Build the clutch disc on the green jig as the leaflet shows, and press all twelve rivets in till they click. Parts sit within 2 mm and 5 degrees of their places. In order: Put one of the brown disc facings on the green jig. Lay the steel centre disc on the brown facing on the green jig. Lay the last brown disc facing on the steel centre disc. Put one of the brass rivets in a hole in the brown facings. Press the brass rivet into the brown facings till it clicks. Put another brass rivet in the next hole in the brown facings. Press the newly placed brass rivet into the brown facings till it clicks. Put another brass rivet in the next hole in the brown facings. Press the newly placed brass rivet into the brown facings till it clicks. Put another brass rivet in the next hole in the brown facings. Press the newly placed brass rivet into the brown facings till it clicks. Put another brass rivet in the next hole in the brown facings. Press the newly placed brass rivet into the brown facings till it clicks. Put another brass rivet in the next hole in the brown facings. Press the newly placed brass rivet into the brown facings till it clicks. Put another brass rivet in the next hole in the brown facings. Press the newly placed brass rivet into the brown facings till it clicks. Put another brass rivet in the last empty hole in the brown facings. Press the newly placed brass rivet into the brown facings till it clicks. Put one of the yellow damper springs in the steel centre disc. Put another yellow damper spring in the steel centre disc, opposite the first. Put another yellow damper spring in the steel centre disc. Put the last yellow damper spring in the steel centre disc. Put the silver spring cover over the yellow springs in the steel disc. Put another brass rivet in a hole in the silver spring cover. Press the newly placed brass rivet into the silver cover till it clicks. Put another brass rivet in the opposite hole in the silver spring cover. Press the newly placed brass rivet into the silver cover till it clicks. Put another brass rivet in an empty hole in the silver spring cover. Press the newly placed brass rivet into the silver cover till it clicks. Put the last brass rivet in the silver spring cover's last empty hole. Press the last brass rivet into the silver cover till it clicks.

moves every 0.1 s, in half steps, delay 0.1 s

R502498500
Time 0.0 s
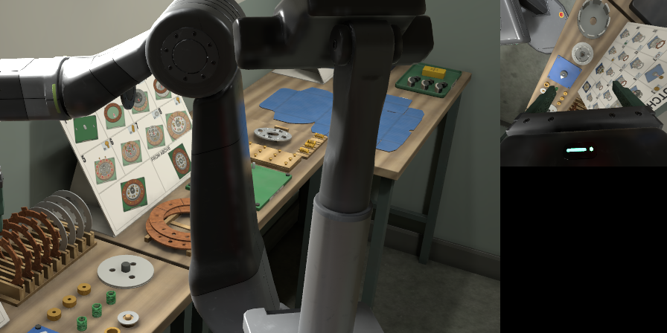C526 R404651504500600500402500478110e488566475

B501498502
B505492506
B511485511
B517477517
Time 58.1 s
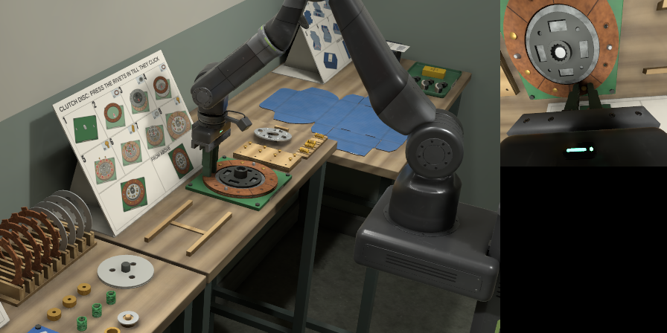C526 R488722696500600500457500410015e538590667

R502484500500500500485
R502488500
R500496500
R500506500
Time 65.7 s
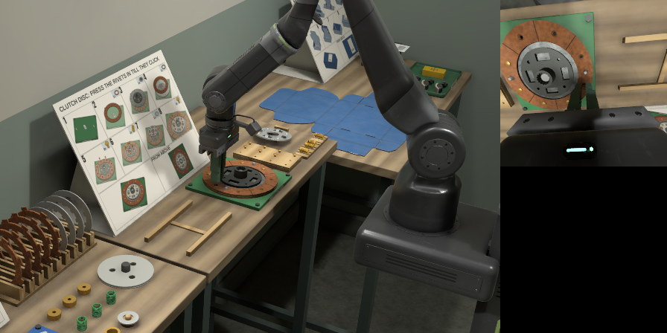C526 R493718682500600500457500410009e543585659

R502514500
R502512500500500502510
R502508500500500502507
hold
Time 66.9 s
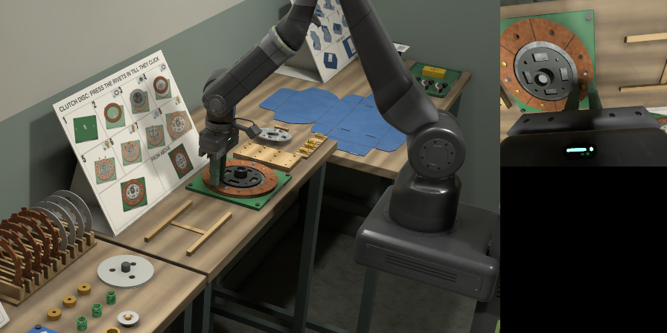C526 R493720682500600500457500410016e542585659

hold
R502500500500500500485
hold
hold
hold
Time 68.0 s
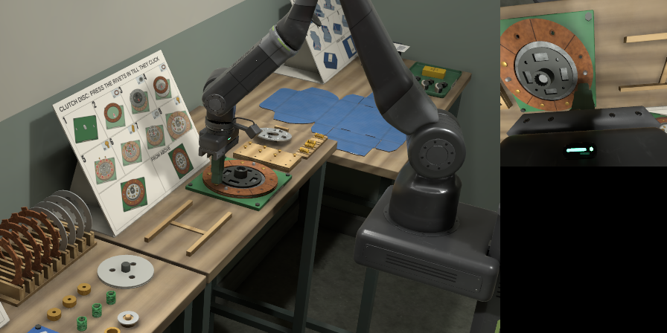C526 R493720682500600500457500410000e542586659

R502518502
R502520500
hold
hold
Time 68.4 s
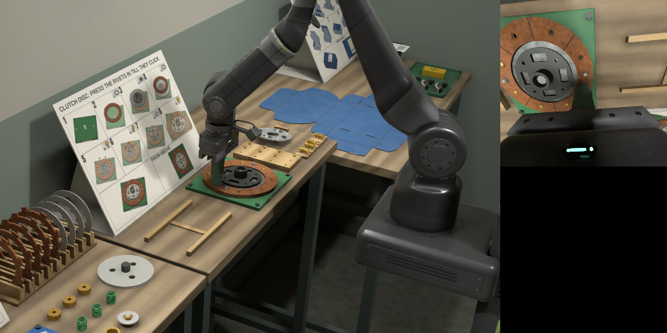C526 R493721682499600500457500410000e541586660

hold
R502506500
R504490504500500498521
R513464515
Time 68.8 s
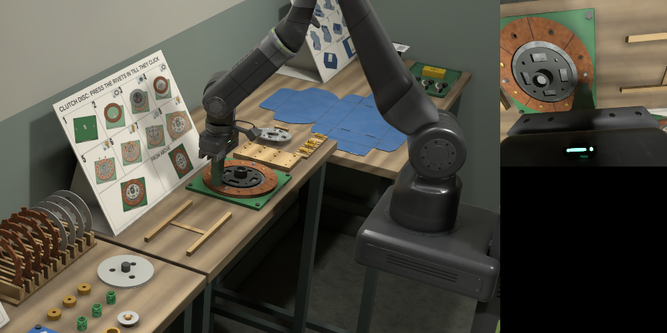C526 R493721682499600500457500410000e541586660

R524442528
R544456551
R558482572
R562498579
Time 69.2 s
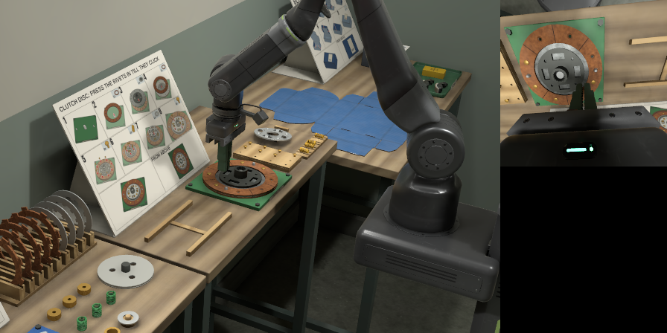C526 R498713689500600500457500410015e549581662

R562500579
R564498579
R564498579
R564498579
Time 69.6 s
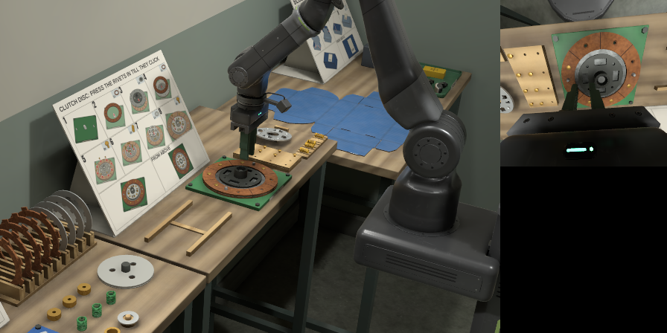C526 R512712706500600499457499410021e555579672

R562502577
R558510572
R549520560
R529526536
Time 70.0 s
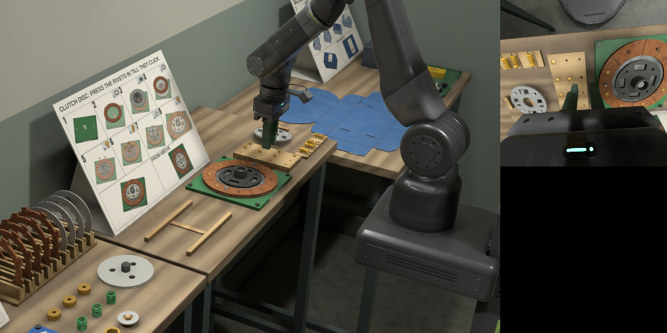C526 R525713723500600499457499410021e560579682

R511526511
R502516500
hold
hold
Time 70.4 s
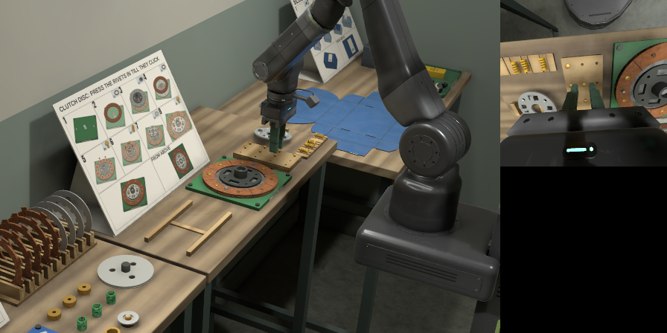C526 R529719728500600500457500410021e558582687

hold
hold
hold
R502498496
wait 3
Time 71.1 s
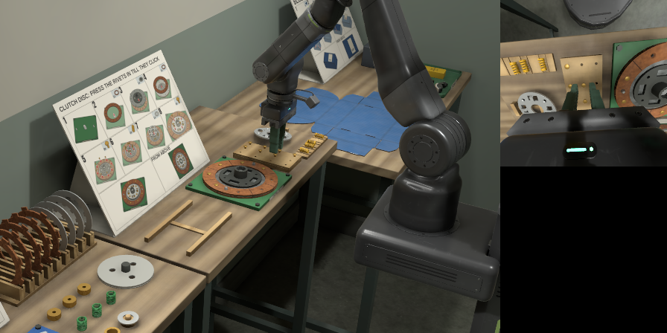C526 R529719728500600500457500410021e558582687

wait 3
R500506500
R500512500
R502516498
R502514498
hold
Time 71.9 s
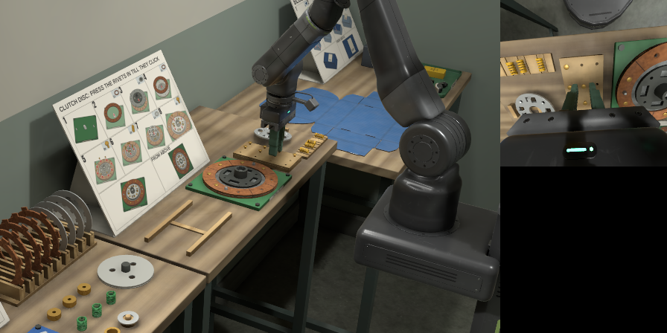C526 R529721728500600500457500410021e556583688

hold
R502500498500500500479
R502500498
hold
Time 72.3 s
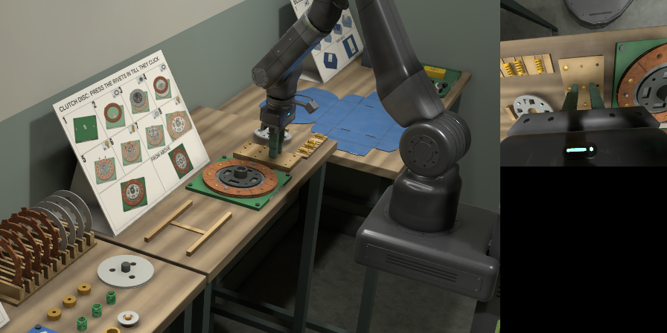C526 R529722728500600500457500410021e555584689

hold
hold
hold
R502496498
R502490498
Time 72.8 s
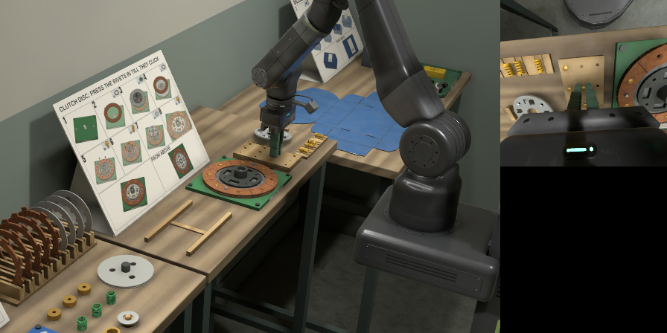C526 R529722728500600500457500410009e555584689

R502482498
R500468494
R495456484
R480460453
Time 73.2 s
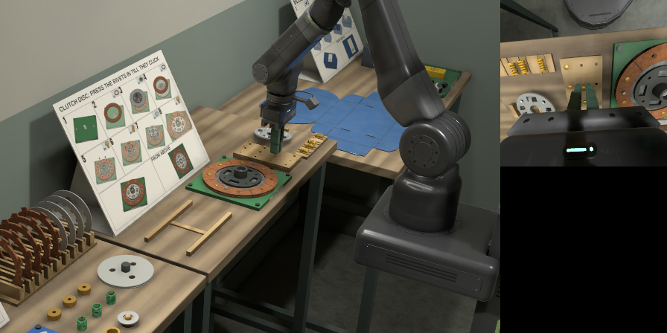C526 R529718728500600500457500410009e558582687

R468472424
R461486407
R460494403
R460498403
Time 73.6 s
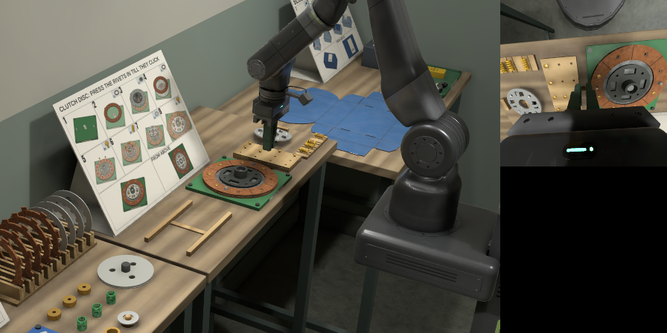C526 R522712713501600500457500410009e560577675

R460500403
R460500403
R460500405
R463508411
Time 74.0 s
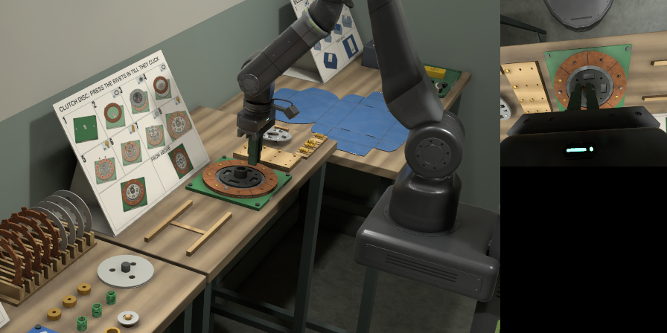C526 R513712692501600500457501410009e557577664

R468518422
R480526453
R493528483
R500520498
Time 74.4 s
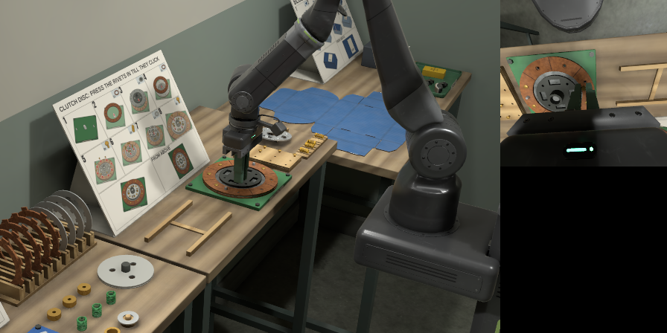C526 R506715676501600500457501410009e552579656

hold
hold
R502498500
hold
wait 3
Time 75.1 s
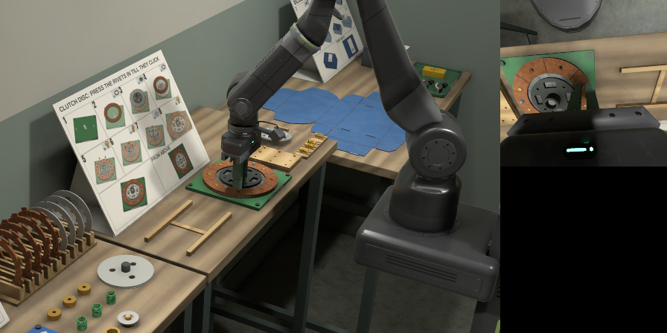C526 R506718676500600500457500410009e549580656

hold
hold
R502498502
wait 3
R502506500
R504512500
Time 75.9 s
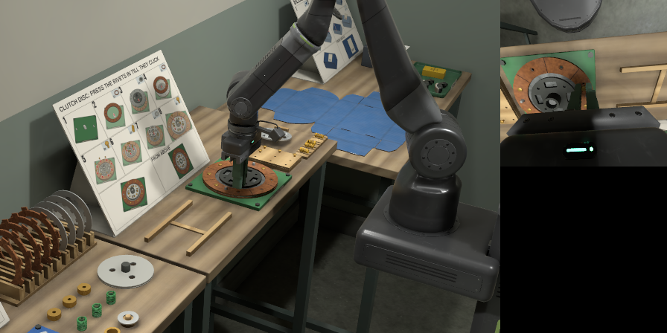C526 R506718676500600500457500410009e549580656

R504514500
R502512500500500502510
R502508500500500502507
hold
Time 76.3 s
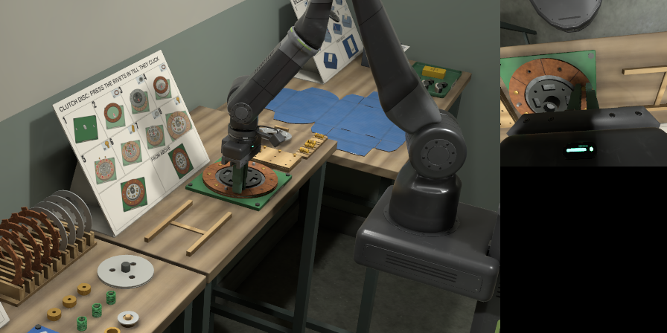C526 R506721676500600500457500410009e547581656

hold
hold
hold
R500496500
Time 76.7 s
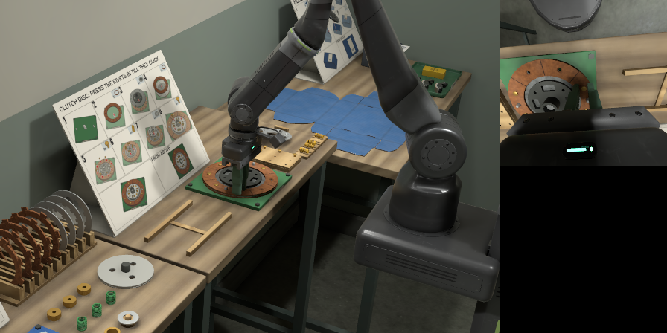C526 R507721676500600500457500410016e547582656

R500490500
R502486502
R502488502
hold
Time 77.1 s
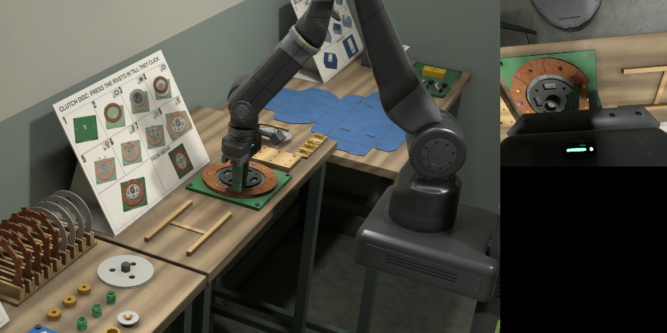C526 R506720676500600500457500410016e548581656

hold
R502500500500500500485
hold
hold
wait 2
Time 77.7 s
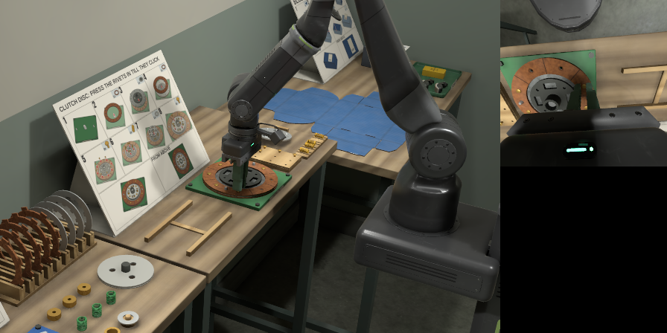C526 R506719676500600500457500410000e549581656

hold
hold
R502506500
R502514500
R502520500
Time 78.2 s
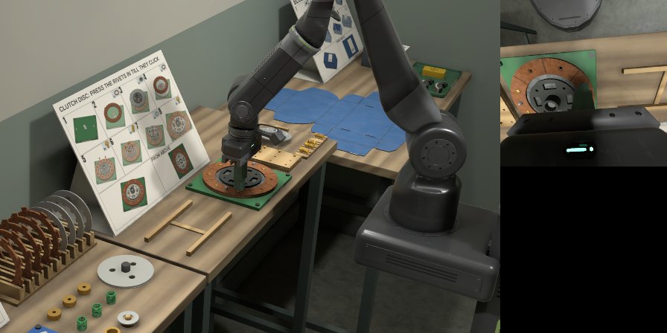C526 R506721676500600500457500410000e548581656

R502518500
R502520500
hold
hold
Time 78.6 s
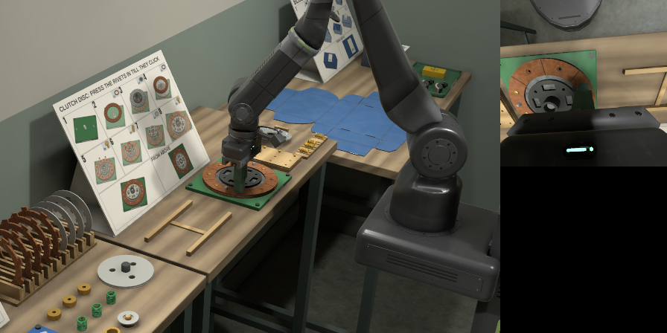C526 R506721676499600500457500410000e547582656

R502506500
R502492502500500498521
R505468516
R511450535
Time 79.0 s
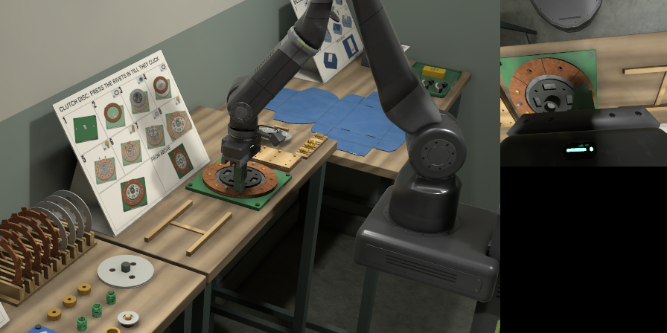C526 R506720677500600500457500410000e548581656

R517464565
R521488587
R524500596
R526500596
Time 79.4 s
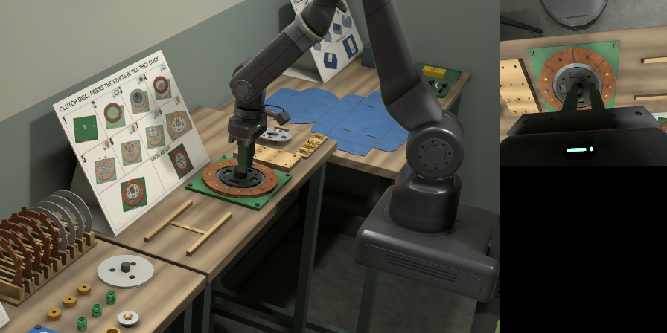C526 R510714692500600499457499410021e554578663

R526498596
R523498594
R523500594
R523502594
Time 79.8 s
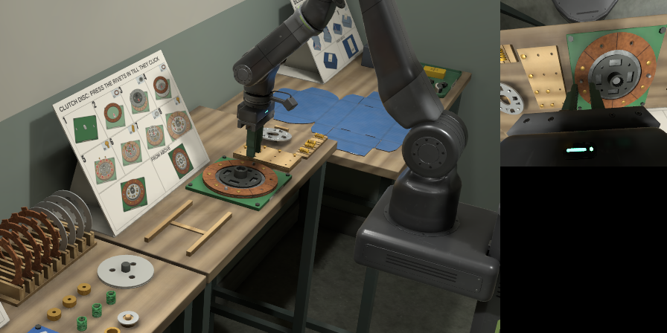C526 R515714713500600499457499410021e555580675

R523504588
R520510577
R514518547
R506522520
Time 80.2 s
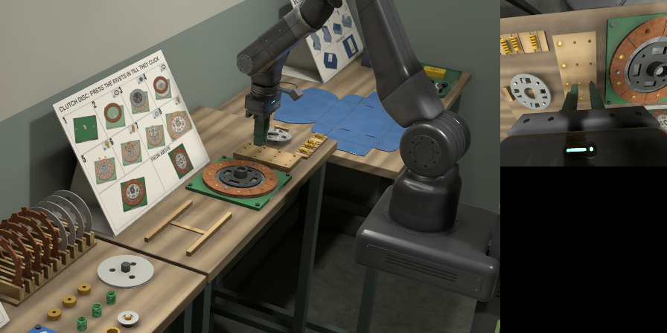C526 R519716732500600499457499410021e555583686

R502514504
hold
hold
hold
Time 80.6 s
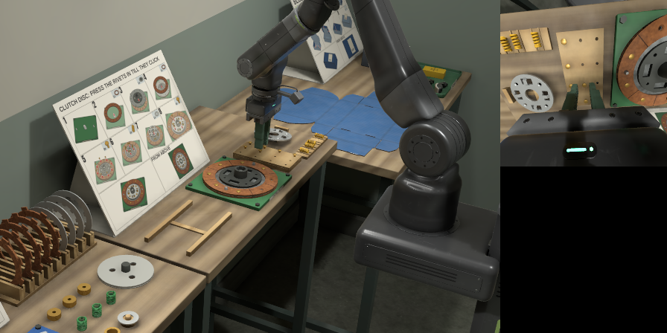C526 R520719733500600500457500410021e553586689

hold
hold
R500500498
R500500496
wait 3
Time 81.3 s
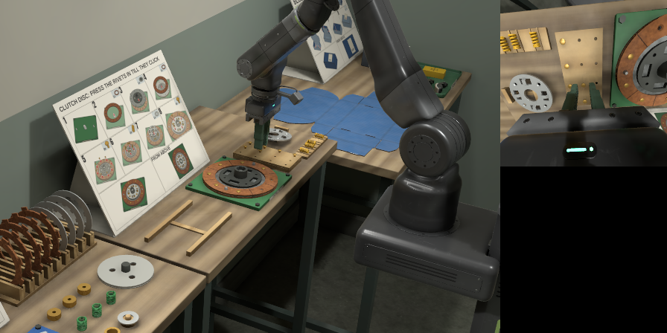C526 R519719733500600500457500410021e553586689

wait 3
R502504500
R502512500
R502516498
R500514498
hold
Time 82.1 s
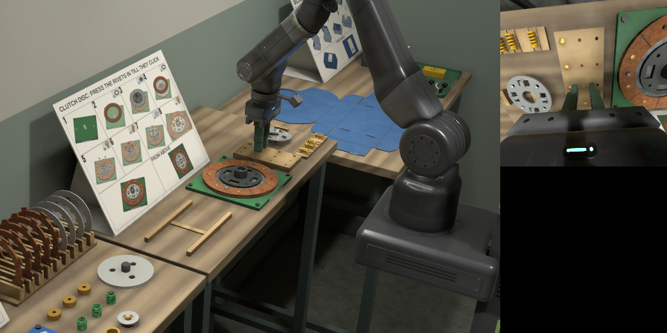C526 R519721733500600500457500410021e552587690

hold
R502498500500500500479
hold
R502500498
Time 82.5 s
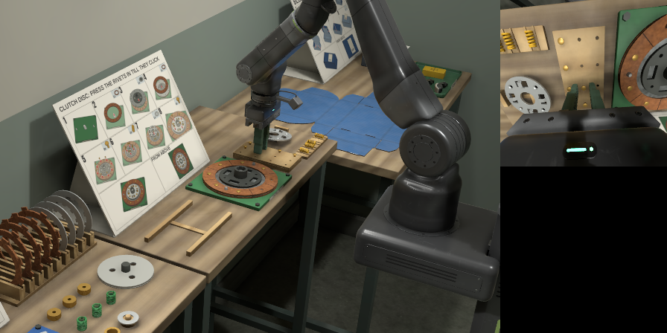C526 R519722733500600500457500410021e551587690

hold
hold
hold
hold
R502490500
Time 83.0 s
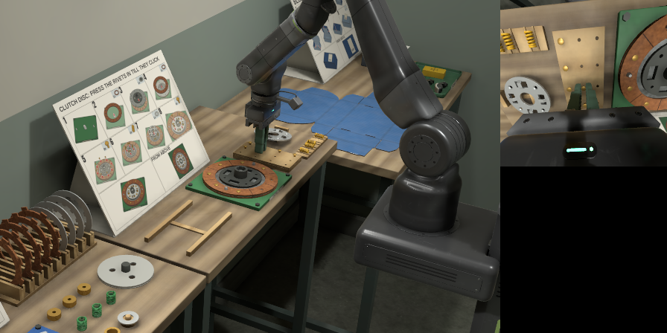C526 R519722733500600500457500410009e551588690

R502482498
R501470486
R501464468
R501476436
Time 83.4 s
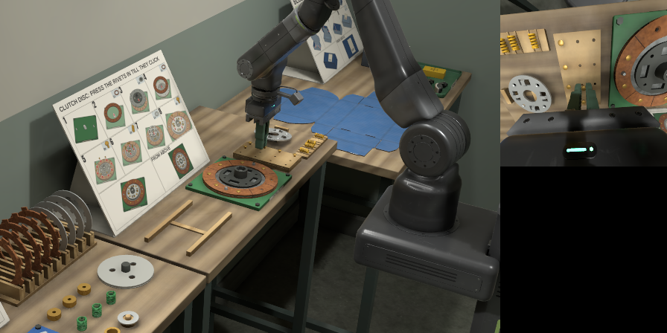C526 R519718731500600500457500410009e553585688

R501492408
R502498394
R502498392
R502498394
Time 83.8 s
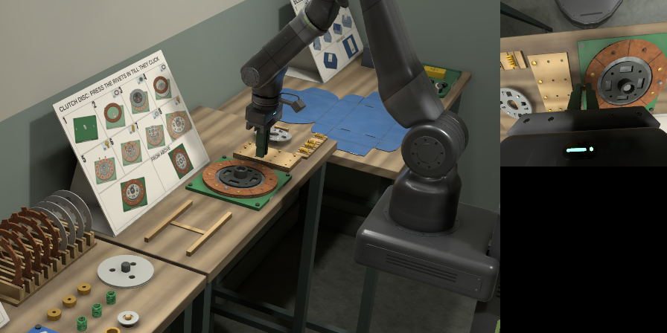C526 R519716711500600500457500410009e556580677

R504500393
R504500395
R503502406
R501508434
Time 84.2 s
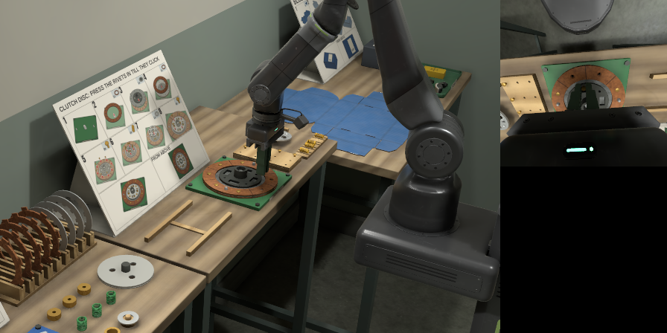C526 R520716688500600500457501410009e557576664

R501514464
R501512486
hold
hold
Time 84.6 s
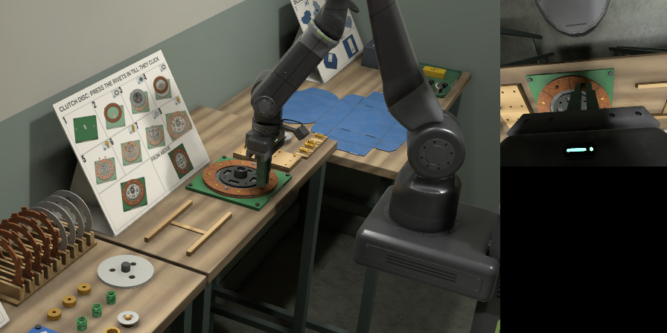C526 R520718681500600500457500410009e555577659

hold
hold
hold
R502498502
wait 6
R502506500
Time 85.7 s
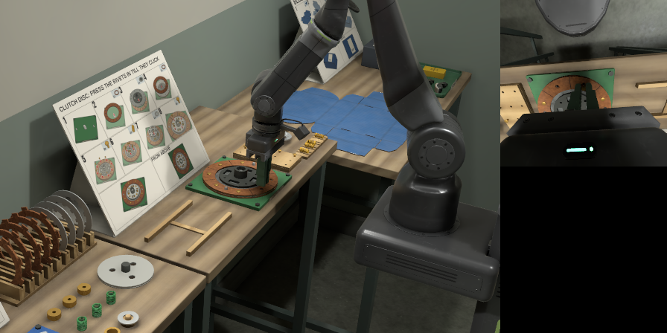C526 R520718681500600500457500410009e555577659

R502512498
R502514498
R502514500500500500510
R502508500500500502507
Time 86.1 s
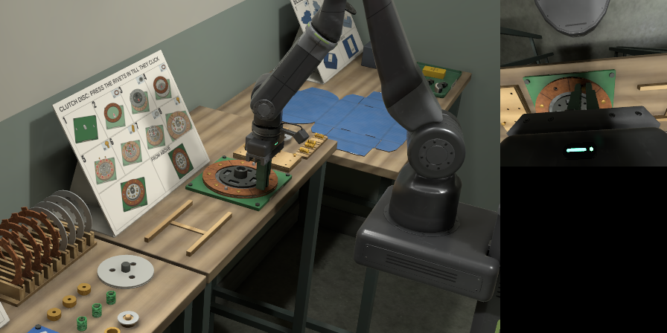C526 R520721681500600500457500410009e553578659

hold
R502498500
hold
R502492500
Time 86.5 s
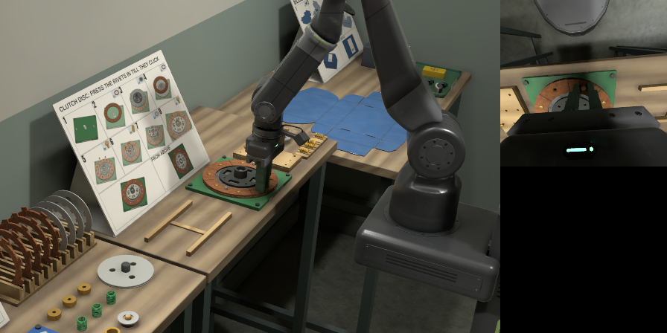C526 R520721681499600500457500410016e552579659

R502484500500500500485
hold
hold
R500508500
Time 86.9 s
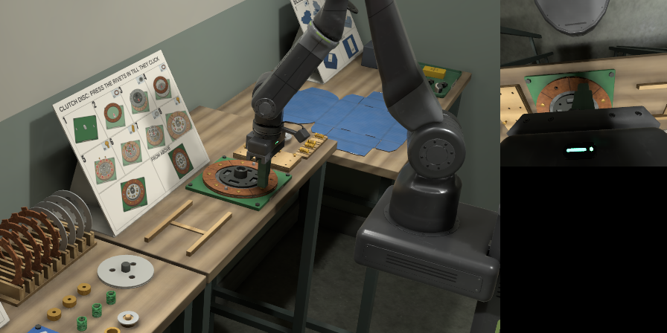C526 R520719681499600500457500410000e554577659

R500514500
R500518500
R502518500
R502520500
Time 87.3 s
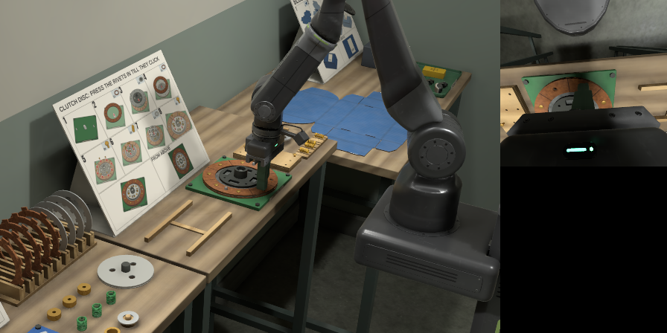C526 R520721681499600500457500410000e552578659

hold
hold
hold
R502504500
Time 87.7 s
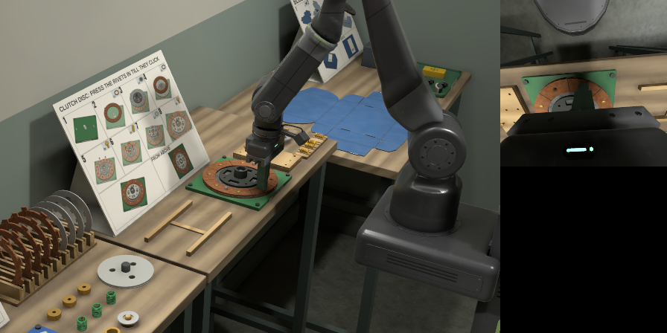C526 R520721681499600500457500410000e552579659

R502486506500500498521
R496466530
R491454559
R487468585
